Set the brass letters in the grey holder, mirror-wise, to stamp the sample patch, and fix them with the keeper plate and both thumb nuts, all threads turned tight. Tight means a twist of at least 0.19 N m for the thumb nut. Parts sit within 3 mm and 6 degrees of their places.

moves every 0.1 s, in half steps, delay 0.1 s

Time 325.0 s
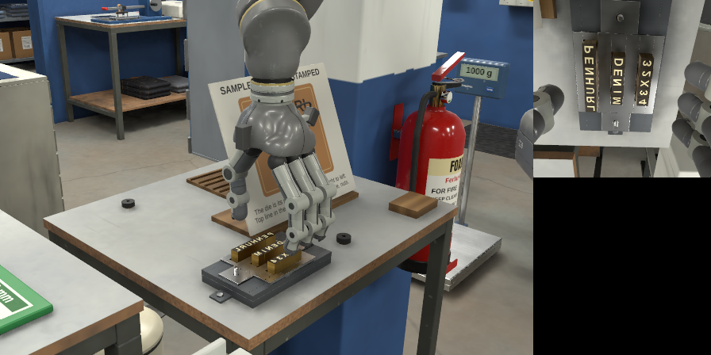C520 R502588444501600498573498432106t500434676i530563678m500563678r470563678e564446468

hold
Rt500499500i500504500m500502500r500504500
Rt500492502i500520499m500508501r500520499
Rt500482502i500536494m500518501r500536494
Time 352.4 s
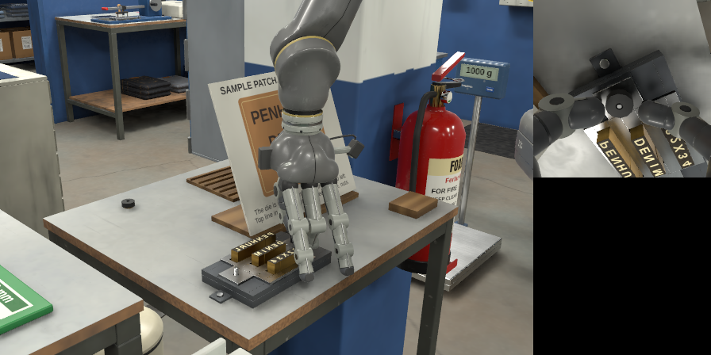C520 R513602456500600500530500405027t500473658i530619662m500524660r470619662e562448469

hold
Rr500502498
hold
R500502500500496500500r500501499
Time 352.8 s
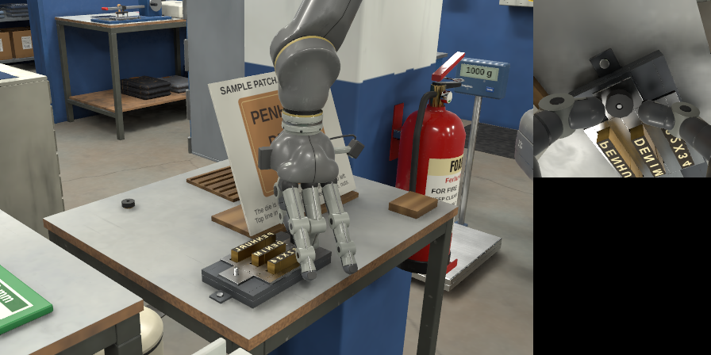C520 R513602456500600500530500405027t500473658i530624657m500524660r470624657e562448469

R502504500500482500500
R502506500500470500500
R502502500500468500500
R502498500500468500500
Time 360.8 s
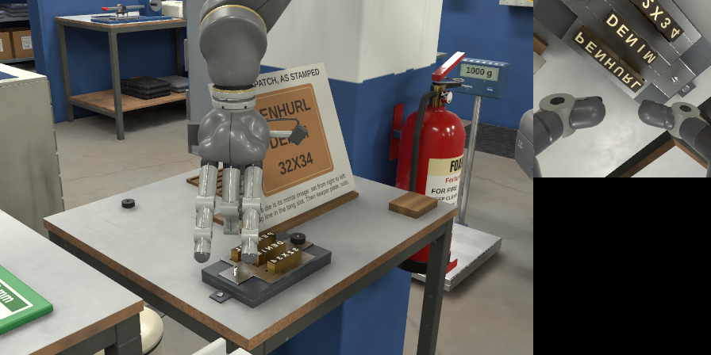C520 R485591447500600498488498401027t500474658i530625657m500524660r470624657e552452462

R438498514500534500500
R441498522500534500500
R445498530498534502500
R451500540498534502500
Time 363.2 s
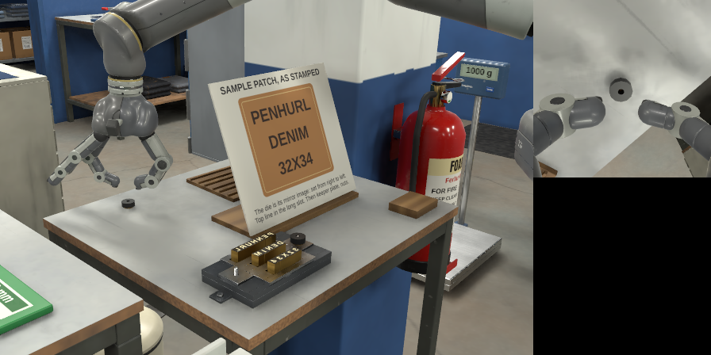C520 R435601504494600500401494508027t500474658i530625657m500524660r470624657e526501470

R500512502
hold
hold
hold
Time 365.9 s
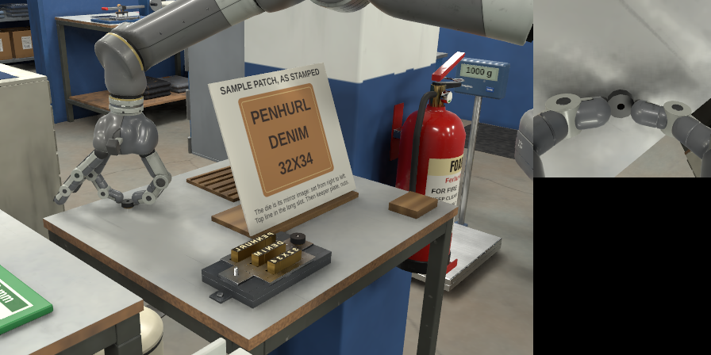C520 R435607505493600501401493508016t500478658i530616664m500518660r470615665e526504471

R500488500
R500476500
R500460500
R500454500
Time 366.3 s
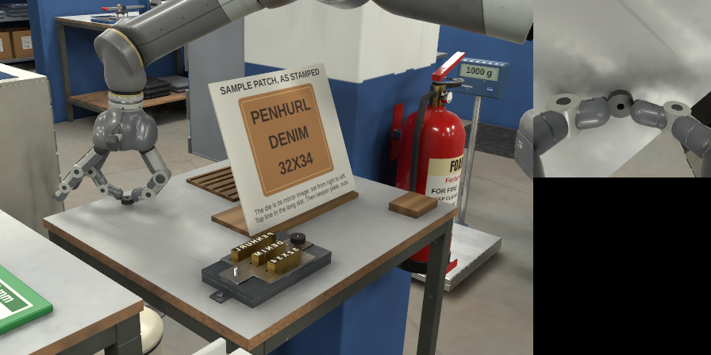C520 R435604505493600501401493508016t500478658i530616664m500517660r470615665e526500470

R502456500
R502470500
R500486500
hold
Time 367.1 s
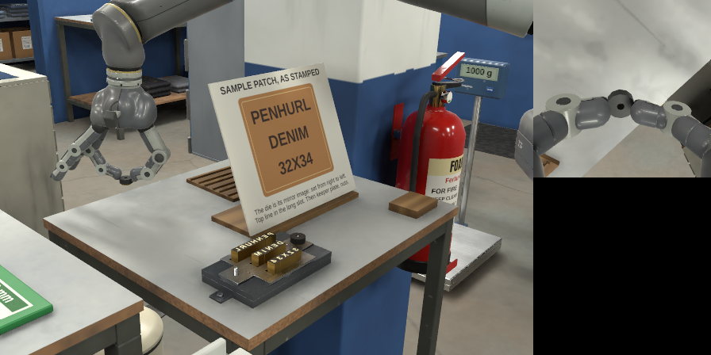C520 R435595504493600501401493508016t500478658i530616664m500517660r470615665e528494470

R534478453
R548490436500502500500
R553496420
R559498414500502498500
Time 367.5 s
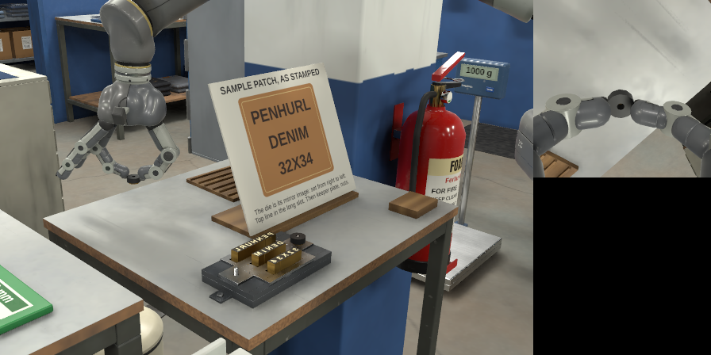C520 R443592492493600501401493509016t500478658i530616664m500517660r470615665e534476466

R563498412
R563500412500502498500
R563500414
R565502416498502498500
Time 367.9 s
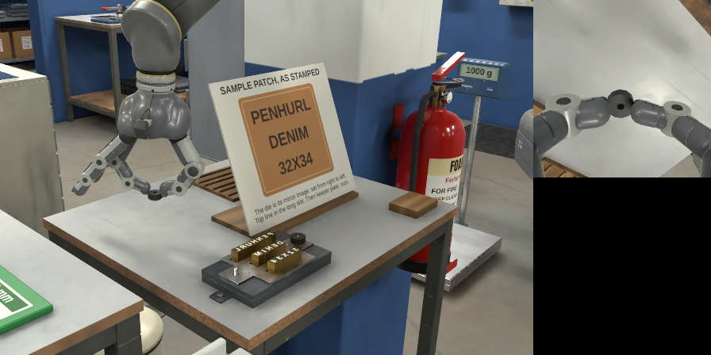C520 R457592472493600502401493510016t500478658i530616664m500517660r470615665e540462457

R567502416498502496500
R567500416500502496500
R567498416500502498500
R567498418500502498500
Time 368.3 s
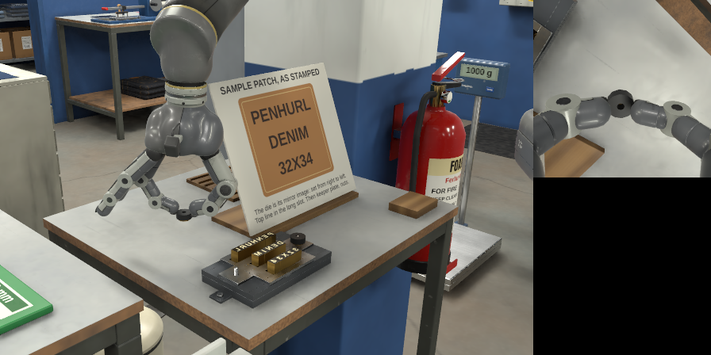C520 R471592454494600502401494512016t500478658i530616664m500517660r470615665e546452448

R563500426
R558502432500502498500
R548506442
R538512455
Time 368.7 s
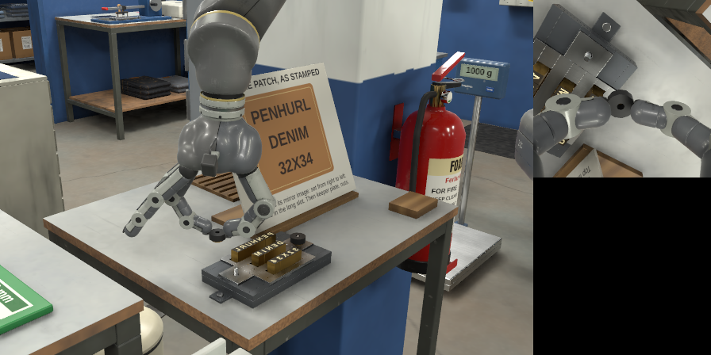C520 R485592437494600502401494514016t500478658i530616664m500517660r470615665e551446439

R523522473
R510526490
R504518498498500498500
hold
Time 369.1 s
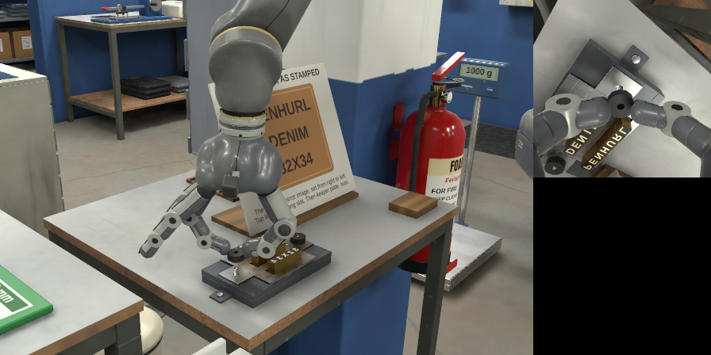C520 R489597432495600502401495514016t500478658i530616664m500517660r470615665e549447437

hold
R500500500
R498504500
R498506500
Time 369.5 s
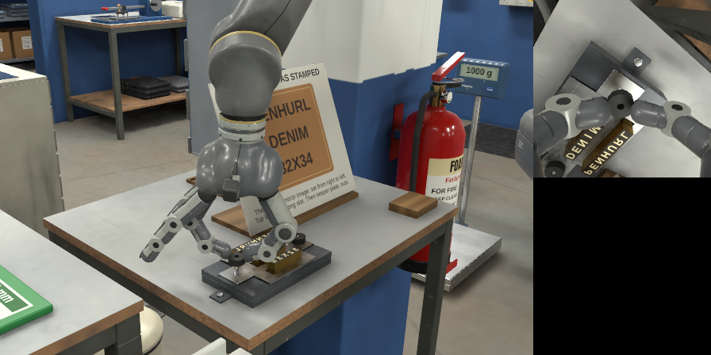C520 R489597432495600501401495514016t500478658i530616664m500517660r470615665e549447437

R500508500
R500508500
R500508500
R500508500
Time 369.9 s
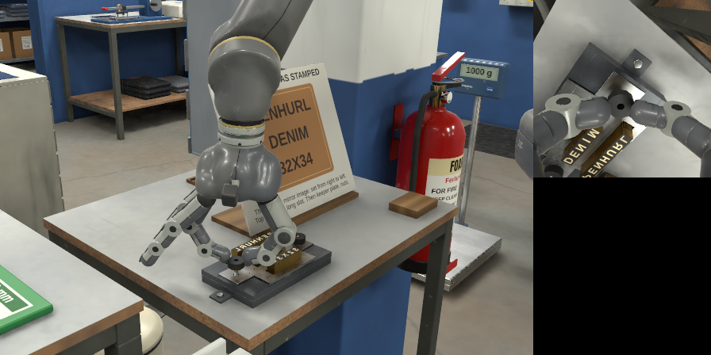C520 R489599432495600501401495514016t500478658i530616664m500517660r470615665e547448437

R500508500
R500506500
hold
hold
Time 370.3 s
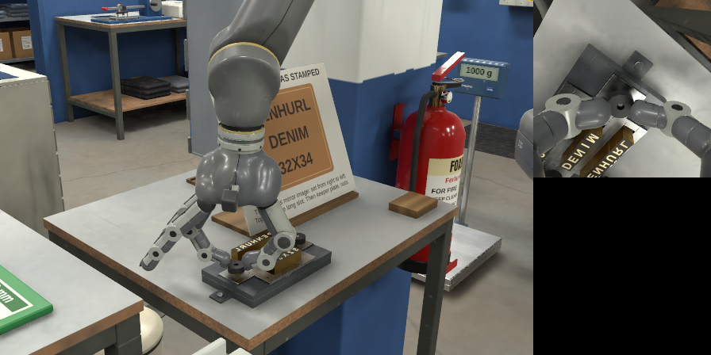C520 R489600432495600501401495514016t500478658i530616664m500517660r470615665e547449437

Rt500501500m500498499
Rt500500501m500499500
Rt500498500m500502500
Rt500497500m500503500
Rt500495500m500505500
Rt500497500i500503497m500505500r500504497
Ri500506495r500507495
Ri500507494r500507494
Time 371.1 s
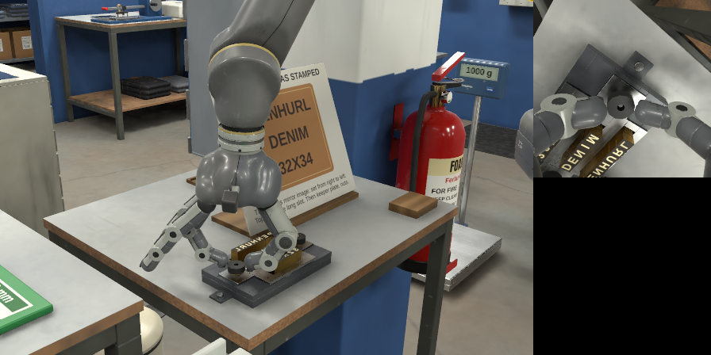C520 R489600432495600501401495514025t500474658i530617663m500522660r470617663e547449437

Ri500506496r500505496
Ri500504497r500503497
R500496500r500502498
R500488500
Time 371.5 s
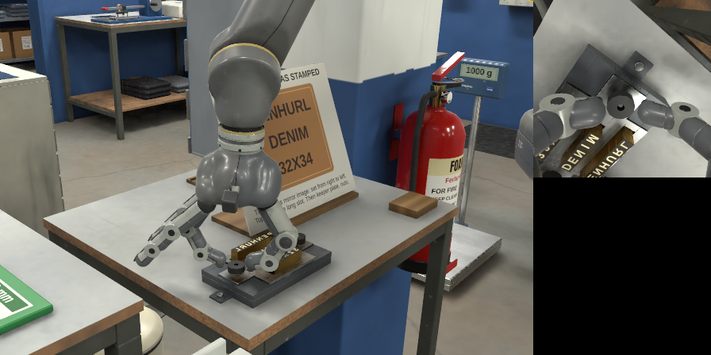C520 R489600432495600501401495514026t500474658i530624657m500523660r470623658e547449437

R494486502500500506500r500505496
R480490505501500516500r500505496
R480498503501500516500
R490506500
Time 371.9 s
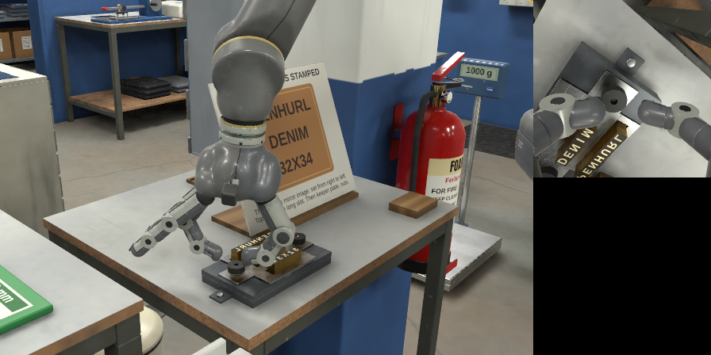C520 R486598432488599502402488514026t500474658i530624657m500524660r470624658e549447436

R496510496
R498506486
R491506480
R481506485
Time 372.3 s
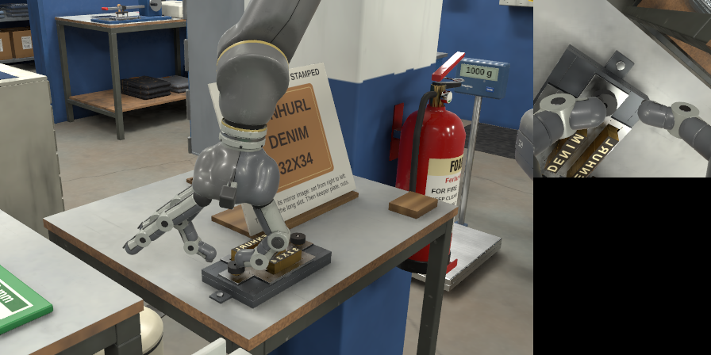C520 R485599431486599502402486514025t500475657i530624657m500524660r470625657e548448435

R476504495
R476504505t500499502
R479504515t500499502
R487506522
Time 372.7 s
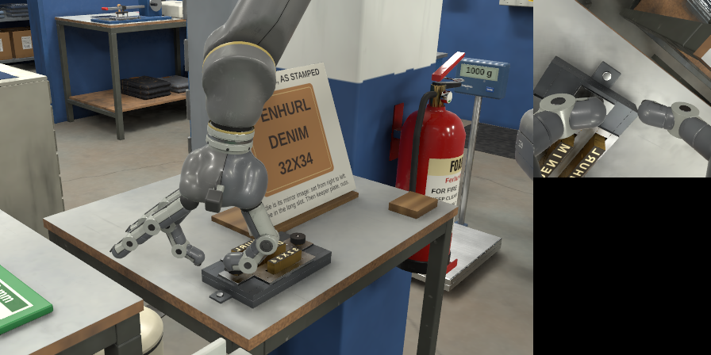C520 R480599430487599502402486514026t500474657i530624657m500524660r470625657e546450435

R495506526t500499502
R507506528
R517506521t500498502
R523504515
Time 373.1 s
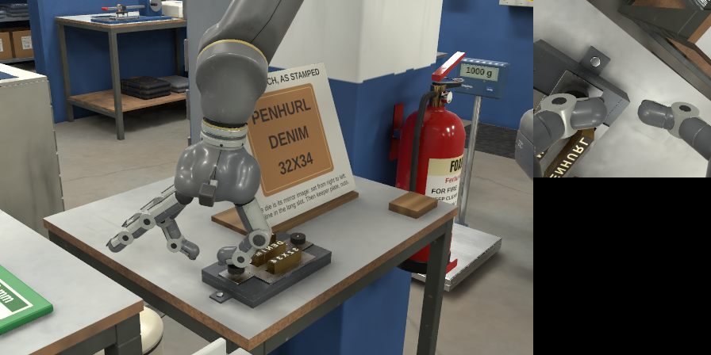C520 R480599435486599502402486514024t500476657i530624657m500524660r470625657e546449438

R526504507t500496503
R528506495
R523506485t500495503
R515506477
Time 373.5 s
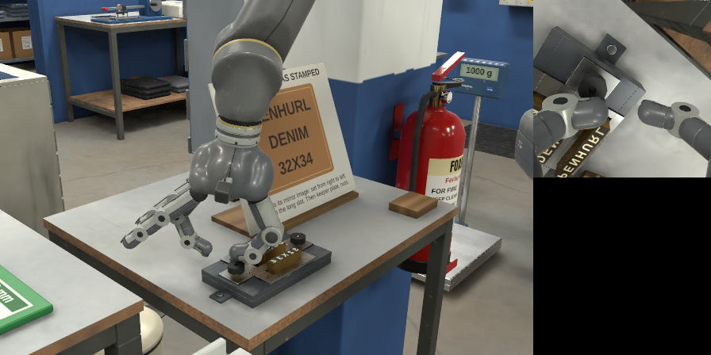C520 R485599436486599502402486514024t500476657i530624657m500524660r470625657e548447437

R505506474t500494503
R495506474
R487506478
R479506485t500496503
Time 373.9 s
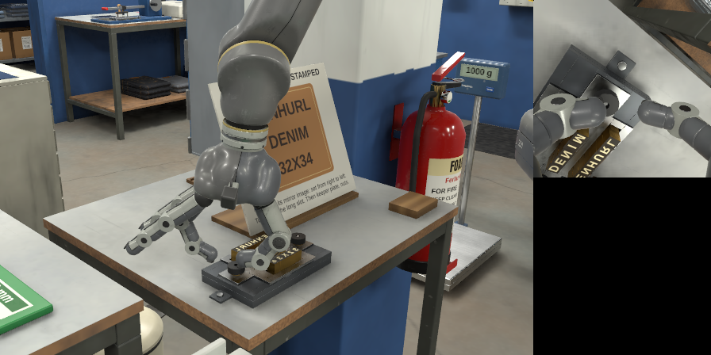C520 R485599431486599502402486514027t500474657i530624657m500524660r470625657e548448434

R476506495
R476508505
R479508515t500499503
R485508525t500500502e493510520
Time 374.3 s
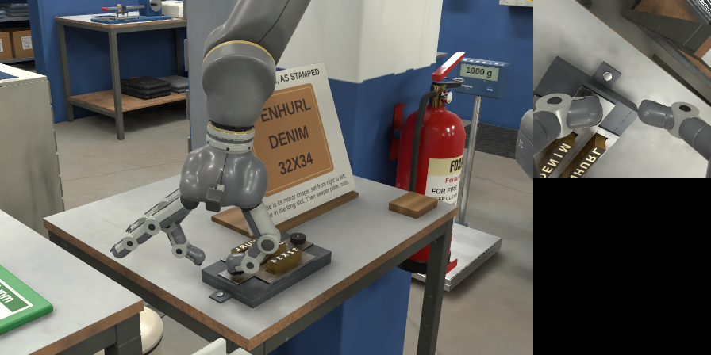C520 R481599430487599502402487514029t500471658i530624657m500524660r470625657e546450435

R495508528e497506522
R507508528t500500502e501502516
R517508521e504498510
R523508515e506494506
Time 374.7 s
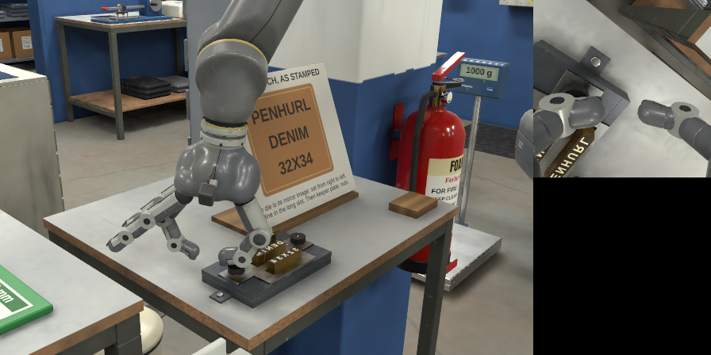C520 R480599435487599502402486514026t500474658i530624657m500524660r470625657e546449439

R526508507e508494500
R528508497e508494494
R524506487t500495503e506494488
R515506477e499496484
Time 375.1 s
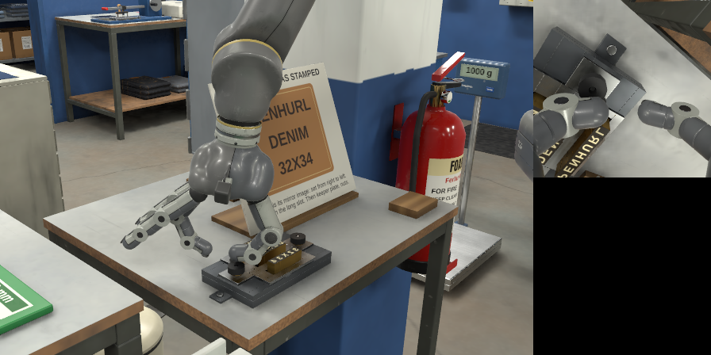C520 R485599436486599502402486514024t500477658i530624657m500524660r470625657e548448438

R505506474t500494503e495500482
R497508474e493504482
R487508478t500495502e490508486
R479508485e488512490
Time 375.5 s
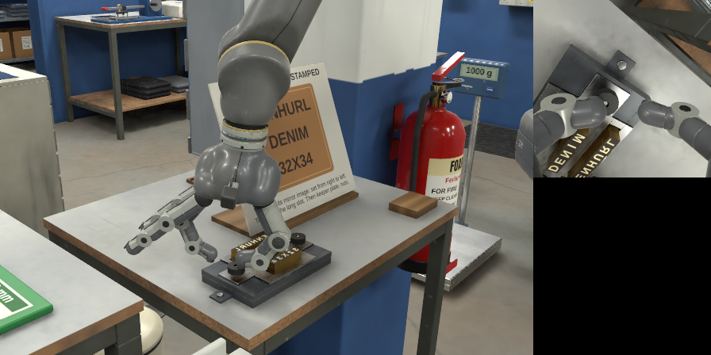C520 R485599431486599502402486513026t500474658i530624657m500524660r470625657e548448435

R476508493e486512497
R476508503e486512504
R481508515
R491508522t500499502
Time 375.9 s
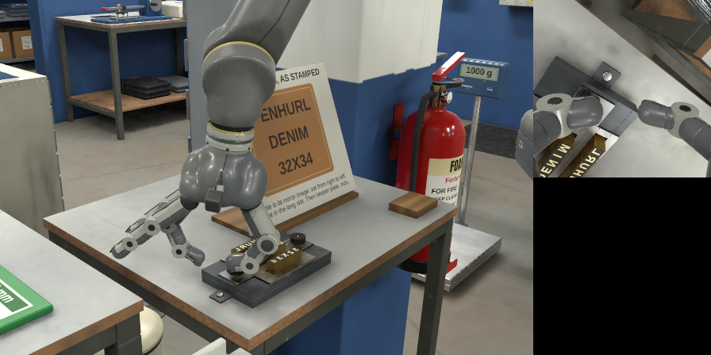C520 R480599430487599502402487513029t500472658i530624657m500524660r470625657e546450436

R497508522
R500508514t500499502
hold
Rt500499503
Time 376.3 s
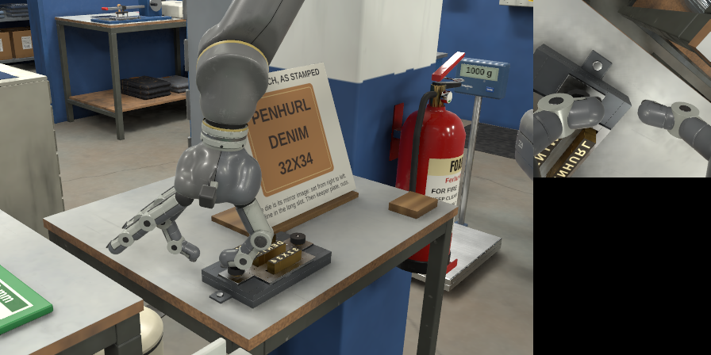C520 R480599433487599502402487514027t500473658i530624657m500524660r470625657e546450438

hold
R502508508
R505508518t500499502
R511508522
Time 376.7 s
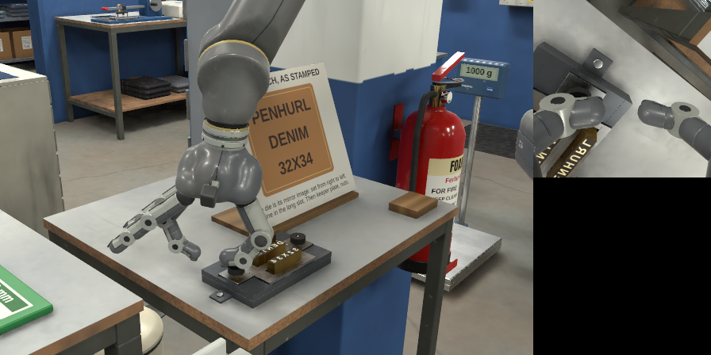C520 R480599434487599502402486514026t500474658i530624657m500524660r470625657e546450438

R519508517
R524508507
R528506497
R524506487t500496503
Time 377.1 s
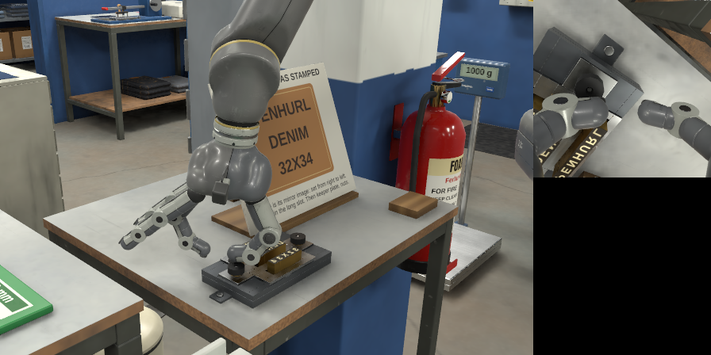C520 R484599436486599502402486514024t500476657i530624657m500524660r470625657e548448439

R515506477t500495503
R505506474
R495506474t500495503
R487508478
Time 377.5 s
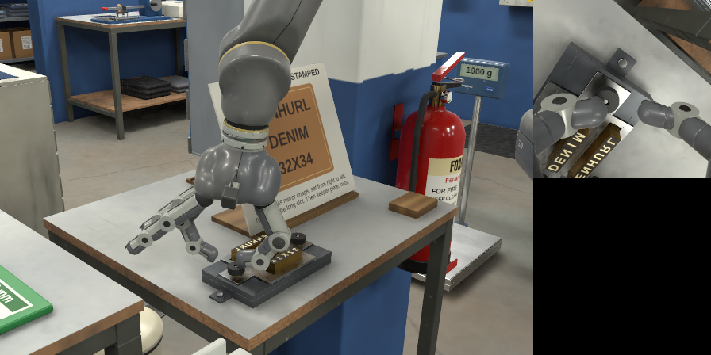C520 R485599431486599502402486514026t500475658i530624657m500524660r470625657e548448436

R479508485
R476508495t500496503
R476508505t500496502
R479508515t500497502
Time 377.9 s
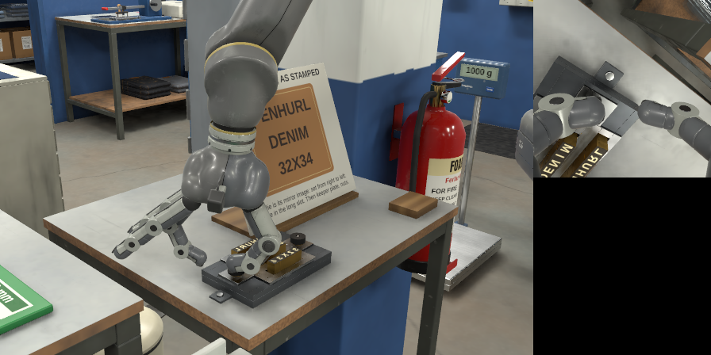C520 R481599430487599502402487514028t500472658i530624657m500524660r470625657e546449435

R487508522
R495508528t500499502
R507508528t500499502
R517508521t500499502
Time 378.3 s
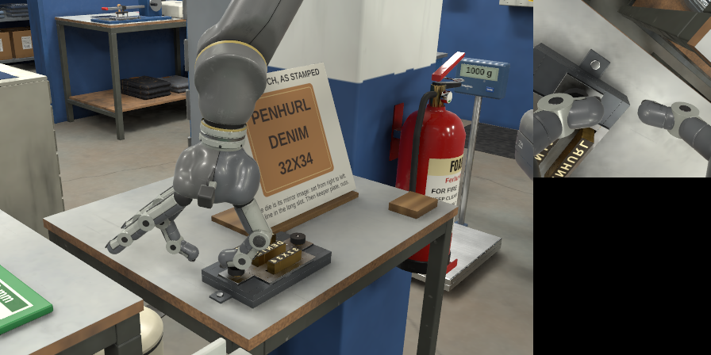C520 R480599434487599502402487514027t500473658i530624657m500524660r470625657e546450438

R523508515
R526508507
R528506497
R524506487
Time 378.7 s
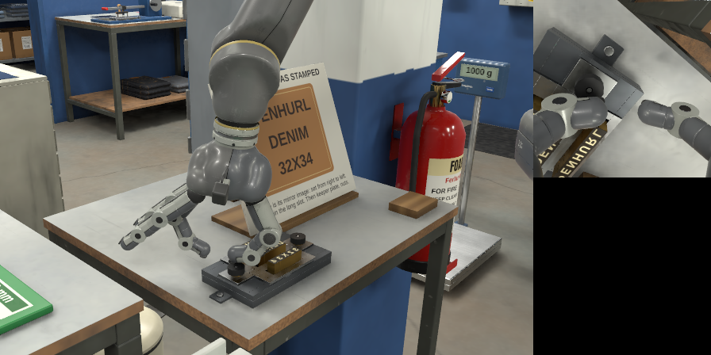C520 R484600436486599502402486514025t500476657i530624657m500524660r470625657e548448439

R517506477
R505506474t500495503
R495506474
R487508478
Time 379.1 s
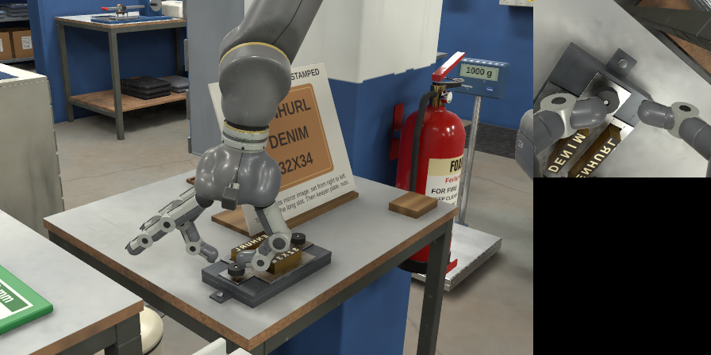C520 R486599431486599502402486514026t500474658i530624657m500524660r470625657e548448435

R479508485
R476508495
R474508505
R479508515
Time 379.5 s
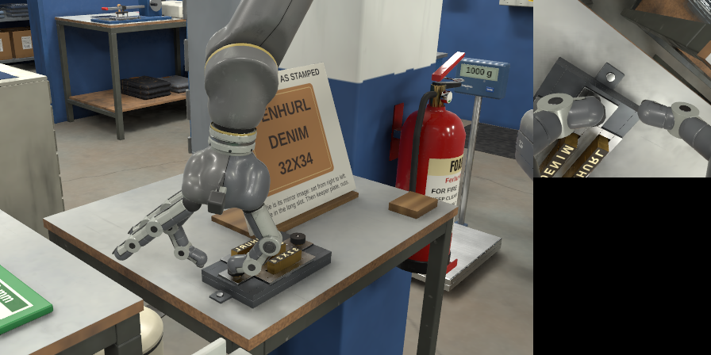C520 R481599430487599502402487514028t500472658i530624657m500524660r470625657e546450435

R487508524t500499502
R495508530t500500502
R507508530
R517508523
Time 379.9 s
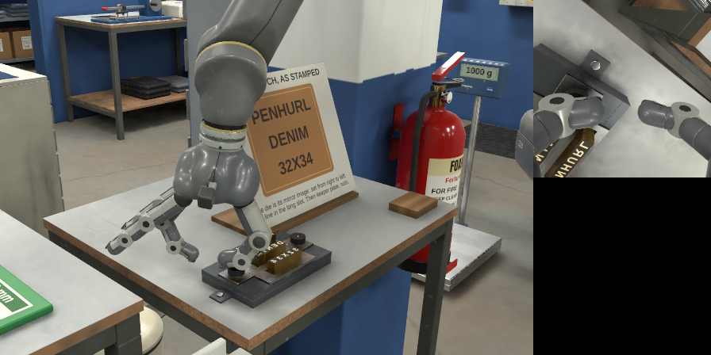C520 R480600434487599502402487514026t500474658i530624657m500524660r470625657e545450438

R523508515
R526506505
R528506497
R524506487t500495503
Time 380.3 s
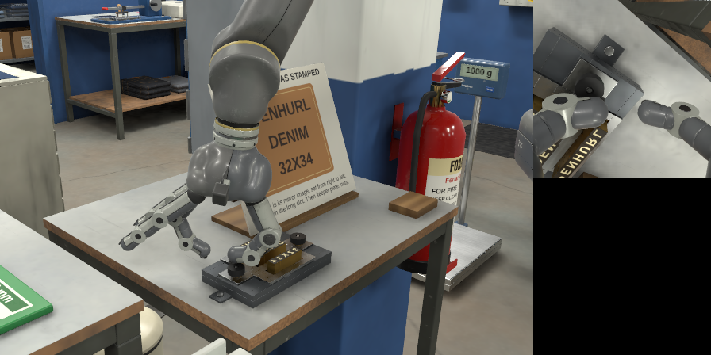C520 R484600436486599502402486514024t500476658i530624657m500524660r470625657e548448438

R515506477
R505506474
R495508474t500495502
R487508476
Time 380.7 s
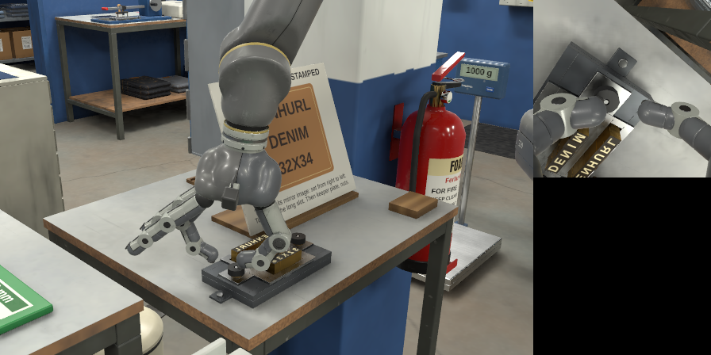C520 R486600431486599502402486514026t500474658i530624657m500524660r470625657e548448435

R479508485
R476508495
R474508505t500498502
R479508515
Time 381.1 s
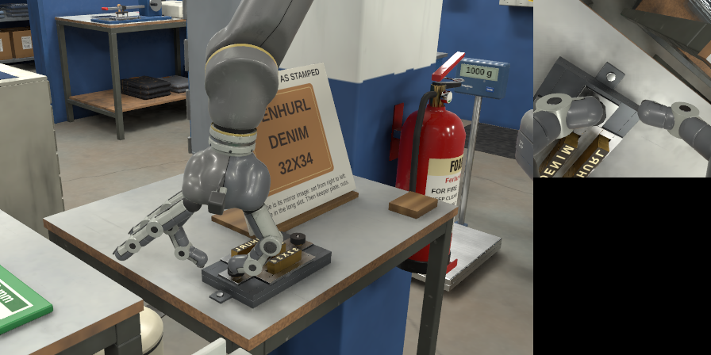C520 R481600430487599502402487514029t500471658i530624657m500524660r470625657e546450435

R489508522t500501502
R495508522
Rt500501502
R500508506t500501502
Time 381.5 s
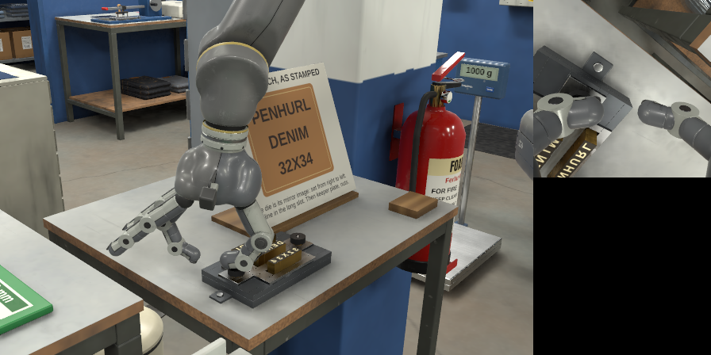C520 R480600433487599501402487514027t500473658i530624657m500524660r470625657e545450437

hold
Rt500501501
R498502504
R498492500
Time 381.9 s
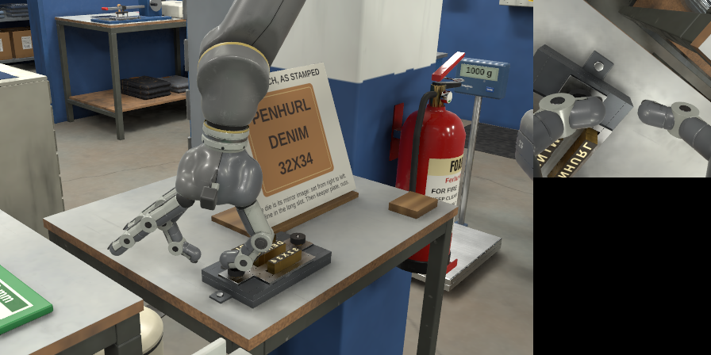C520 R480600433487599502402487514026t500474658i530624657m500524660r470625657e545450437

R510490498500500496500
R526496495498500488500
R536502497497500484500t500500499
R538504499497500482500
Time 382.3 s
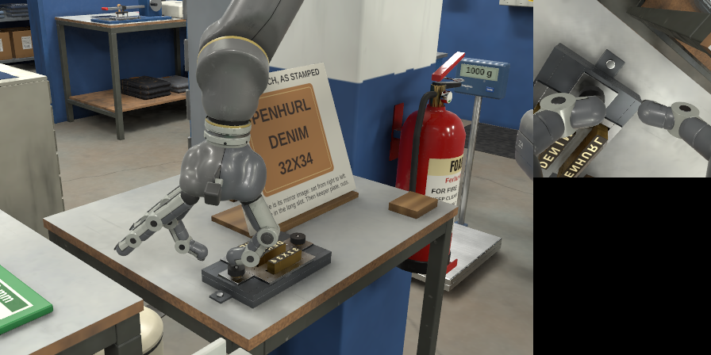C520 R485599432494600501401494514026t500474659i530624657m500524660r470625657e546449438

R530506499500500486500
R514508500
R504510498
R500508500
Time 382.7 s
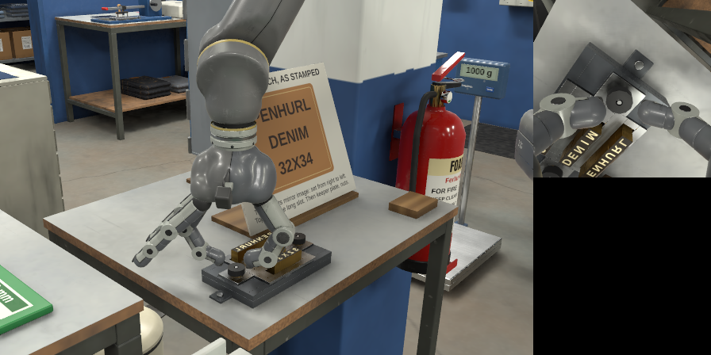C520 R489600432500600500401500514026t500474658i530624657m500524660r470625657e545450438

R500506502
hold
R500500500
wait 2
Rt500505500m500495500
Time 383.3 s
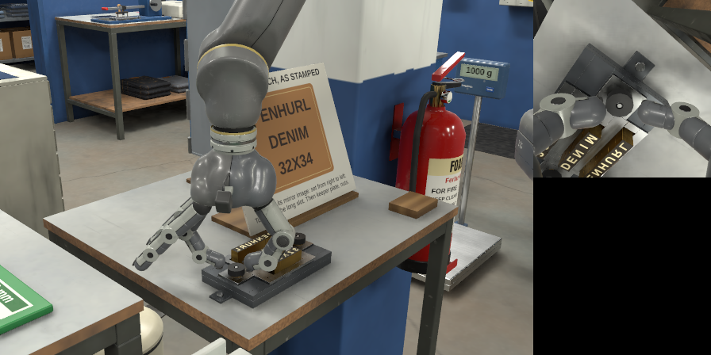C520 R489601432500600500401500514026t500474658i530624657m500524660r470625657e545451438

hold
Rm500495500
Rt500499500m500495500
Rm500495500
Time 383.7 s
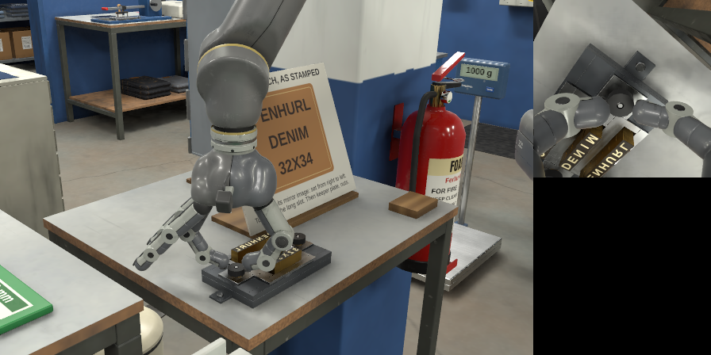C520 R489601432500600500401500514017t500477658i530624657m500518660r470625657e545451438

Rm500495500
Rt500503498i500499501m500496498r500499501
Rt500508496i500495504m500490493r500496504
Rt500512494i500493506m500483489r500493506
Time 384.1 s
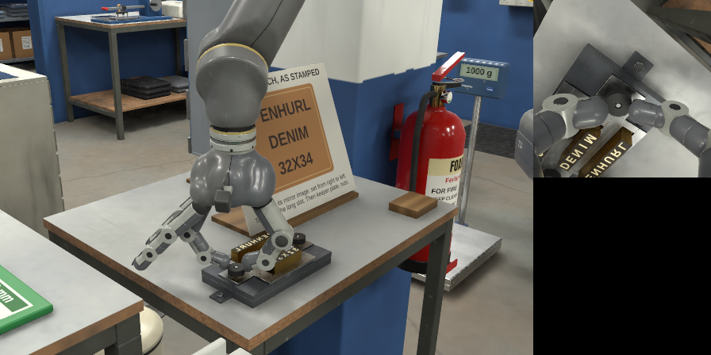C520 R489601432500600500401500514016t500477658i530623659m500516661r470624658e545451438

Rt500513493i500492506m500481488r500491508
Rt500514493i500492506m500479488r500491507
Ri500492506r500493505
R500504500i500492505r500494504
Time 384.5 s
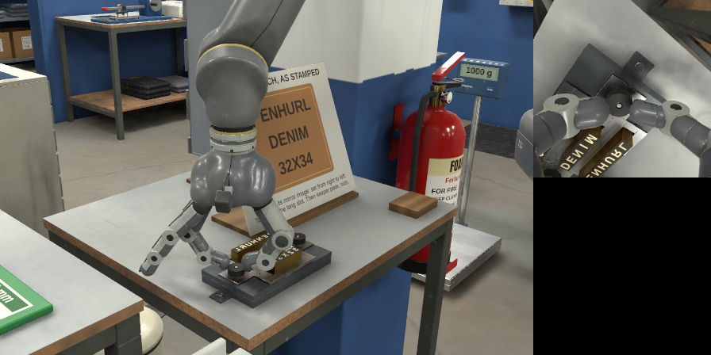C520 R489601432500600500401500514016t500477658i530613666m500516661r470612667e545451438

R500508500i500492505r500494504
R500512500500508500500i500492505r500494504
R500514500500524500500i500492505r500495503
R500514500500534500500i500492504m500479488
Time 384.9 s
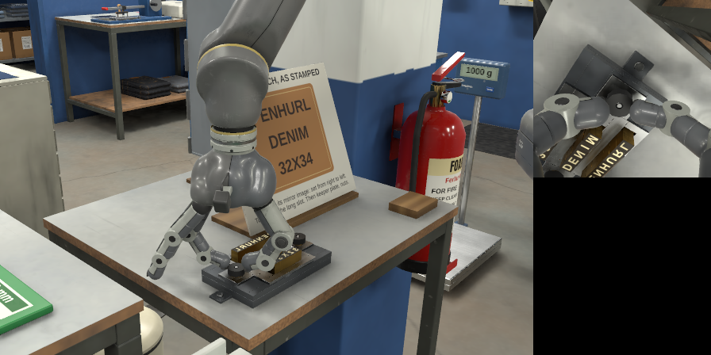C520 R489601432500600500402500522016t500477658i530603672m500517660r470605672e545451437

R500514500500536500500
R500514500500536500500i500496502r500497501
R500514500500536500500i500496502e494508494
R500514500500534500500r500497502e494508494
